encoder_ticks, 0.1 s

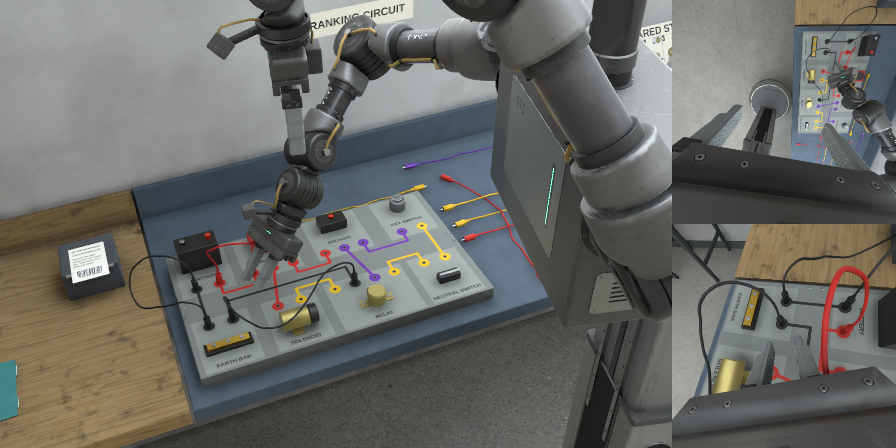R joints 64 55 -107 98 -11 -19 80, 559 -304 100, 54 34 -77, 56 -83 3, 28. L joints 153 -16 -130 81 -30 67 -157, 451 -79 590, 0 0 -100, 0 -100 0, 110. Torso joints 933. Base. Camera 470 828 1135, -6 -78 -63, -99 12 -5
2781,2675,826,3166,1925,1832,2955,28,3789,1866,574,2968,1704,2815,265,110,933,0,0,2048

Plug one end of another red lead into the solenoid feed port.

2754,2790,810,3318,2007,1718,2823,28,3788,1866,573,2968,1704,2814,265,110,933,0,0,2048
